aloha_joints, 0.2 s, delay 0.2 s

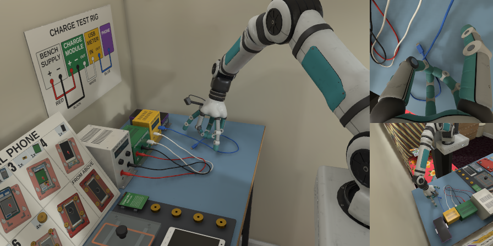R joints 50 52 77 24 58 60, 543 -423 25, 19 28 -94, -54 -77 -34, 0, tips 0 -5 135, 89 -29 145, 6 4 136, -6 4 136, -89 -29 145. Torso joints 647. Base. Camera 272 520 647, 30 -81 -50, -94 -33 -4
[0.879, 0.914, 1.348, 0.424, 1.006, 1.046, 0.00, 0.000, -0.005, 0.135, 0.089, -0.029, 0.145, 0.006, 0.004, 0.136, -0.006, 0.004, 0.136, -0.089, -0.029, 0.145, 0.647, 0.000, 0.000, 0.000]

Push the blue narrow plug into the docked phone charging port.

[0.899, 0.927, 1.325, 0.418, 1.020, 1.043, 0.00, 0.000, 0.006, 0.124, 0.089, -0.028, 0.145, -0.003, -0.005, 0.127, 0.004, -0.005, 0.127, -0.090, -0.029, 0.145, 0.647, 0.000, 0.000, 0.000]
